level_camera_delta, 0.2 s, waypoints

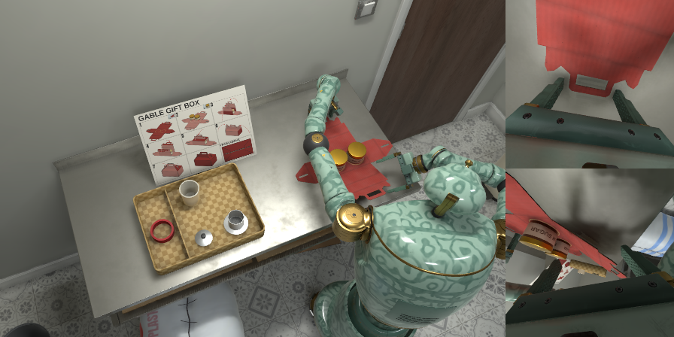R 541 1496 865, -77 64 1, 34 42 -84, 110. L 322 1549 1178, 0 100 1, -92 0 -39, 92. Base. Camera 1561, 2 86 51, 100 -2 0

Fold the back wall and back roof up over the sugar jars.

R498502501500500500500 L500504500500500499501 B500499500
